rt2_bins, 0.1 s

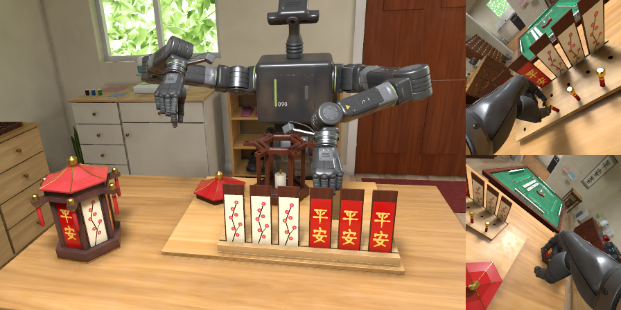R 510 -314 289, 6 0 -100, 100 1 6, 19, tips 15 23 124, 15 71 126, 7 43 74, -10 40 66, -22 39 60. L 619 94 108, 6 0 -100, -100 -1 -6, 3, tips 15 -34 125, 15 -62 126, 7 -43 74, -9 -40 66, -21 -39 59. Base. Camera 1505 74 589, -91 -21 -37, -20 98 -6

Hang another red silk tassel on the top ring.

0 128 128 128 128 128 128 206 128 128 128 128 128 128 128 128 128 128 128 128 128 128 128 128 128 136 128 128 128 255 128 125 127 128 131 127 128 128 127 128 128 126 128 128 127 128 128 128
